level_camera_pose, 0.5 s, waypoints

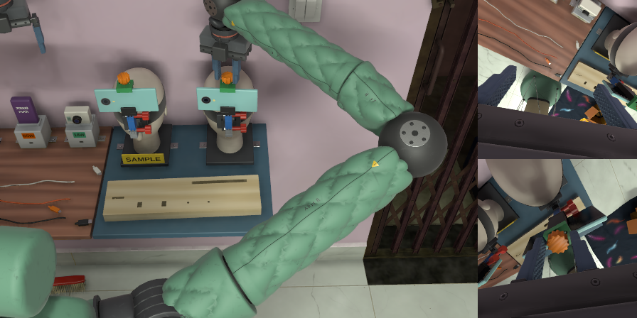R -37 824 1053, 0 100 2, 94 0 -33, 36. L -524 748 1052, 0 100 0, 96 0 27, 110. Camera 1184, -1 73 69, 100 1 0
R491706513500600502594500467036 L369687513500600500596500527110

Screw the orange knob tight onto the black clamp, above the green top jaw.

R491706513500600502586498551000
